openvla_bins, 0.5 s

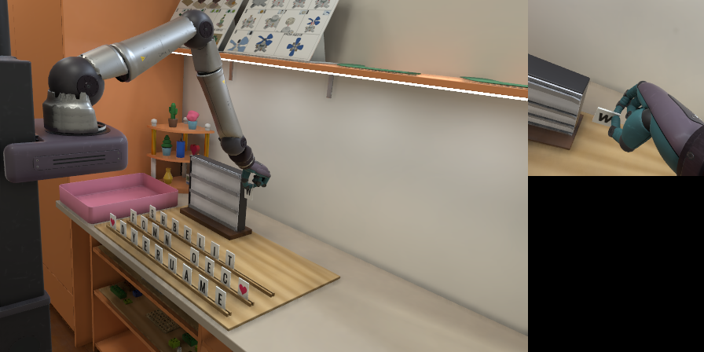R -39 46 1553, -15 85 51, 81 -19 55, 0, tips 17 38 106, 19 52 108, 6 45 63, -10 42 56, -22 42 51. Base. Camera 696, 8 -96 -28

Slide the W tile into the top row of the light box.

111 121 146 132 126 132 0 128 128 128 128 128 128 128 128 128 128 128 128 128 128 128 128 128 128
